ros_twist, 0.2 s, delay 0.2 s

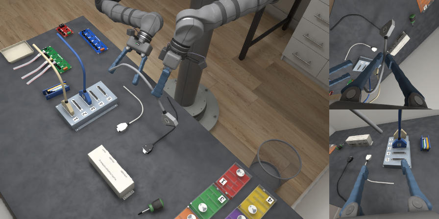R 523 -317 106, 78 -35 -51, -44 -90 -6, 105. L 693 -164 246, 37 -29 -88, 89 -18 43, 8. Camera 1351 -134 1073, -58 0 -82, -11 99 8

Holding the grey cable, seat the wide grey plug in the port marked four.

right_twist: {linear: {x: 0.097, y: 0.193, z: 0.058}, angular: {x: 0.41, y: -0.38, z: -0.17}}
right_gripper: {position: 0.105}
left_twist: {linear: {x: -0.001, y: -0.002, z: 0.000}, angular: {x: 0.00, y: 0.00, z: 0.01}}
left_gripper: {position: 0.000}
